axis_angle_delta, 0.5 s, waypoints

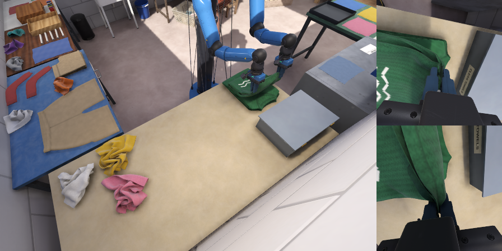R 586 -125 974, 20 0 -98, 98 2 20, 10. L 584 101 973, 20 0 -98, 98 1 20, 9. Base. Camera 1033 -829 1792, -47 23 -85, 52 85 -6

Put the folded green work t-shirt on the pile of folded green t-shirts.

right position: 4.0 0.0 -5.2; rotation: 0.00 1.00 0.00 7.7; gripper: 0.6
left position: 4.1 0.1 -5.2; rotation: 0.01 1.00 0.00 7.2; gripper: 0.6
base: 0.0 0.0 0.0
